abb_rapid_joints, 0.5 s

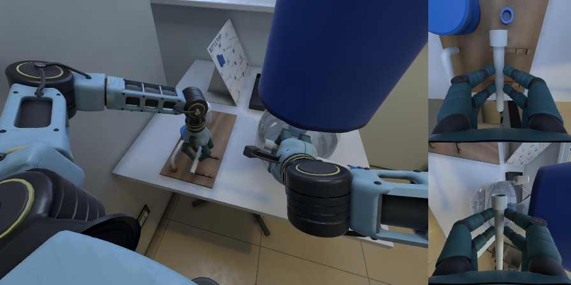R joints 112 14 -105 126 -135 74 -69, 439 77 975, 76 31 -58, 58 9 81, 8, tips 19 -12 130, 19 12 130, -19 11 130, -19 -13 130. L joints 98 69 -118 106 -94 69 -32, 438 338 773, 1 0 -100, 35 -94 0, 9, tips 18 11 129, 19 -13 130, -19 -12 130, -19 13 130. Torso joints 614. Base. Head 35 48. Camera 118 47 1312, 55 38 -74, 57 -82 0
T_ROB_R: MoveAbsJ [112.2,14.2,-104.9,125.8,-134.7,74.5,-68.9], vmax, fine, tool0;
T_ROB_R: g_MoveTo 7.8;
T_ROB_R: Set_thumb [18.7,-12.5,129.7];
T_ROB_R: Set_index [18.6,11.5,130.0];
T_ROB_R: Set_middle [-18.6,11.0,130.1];
T_ROB_R: Set_ring [-18.6,-12.6,130.3];
T_ROB_L: MoveAbsJ [98.0,69.4,-118.5,106.3,-93.7,68.9,-32.4], vmax, fine, tool0;
T_ROB_L: g_MoveTo 8.6;
T_ROB_L: Set_thumb [18.5,11.5,129.4];
T_ROB_L: Set_index [18.6,-13.3,130.0];
T_ROB_L: Set_middle [-18.6,-12.3,130.3];
T_ROB_L: Set_ring [-18.6,12.6,129.8];
Set_torso [614.0];
Set_base [0.0,0.0,0.0];
Set_head [35.0,47.9];

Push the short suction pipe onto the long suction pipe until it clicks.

T_ROB_R: MoveAbsJ [112.2,14.3,-104.8,125.7,-134.5,74.5,-69.0], vmax, fine, tool0;
T_ROB_R: g_MoveTo 0.0;
T_ROB_R: Set_thumb [18.7,14.9,114.4];
T_ROB_R: Set_index [18.6,-29.5,96.9];
T_ROB_R: Set_middle [-18.6,-30.6,93.4];
T_ROB_R: Set_ring [-18.6,30.3,95.8];
T_ROB_L: MoveAbsJ [114.8,69.4,-111.0,113.4,-82.3,90.0,19.4], vmax, fine, tool0;
T_ROB_L: g_MoveTo 0.0;
T_ROB_L: Set_thumb [18.5,-17.0,111.0];
T_ROB_L: Set_index [18.6,28.3,96.9];
T_ROB_L: Set_middle [-18.6,30.2,95.3];
T_ROB_L: Set_ring [-18.6,-28.5,96.9];
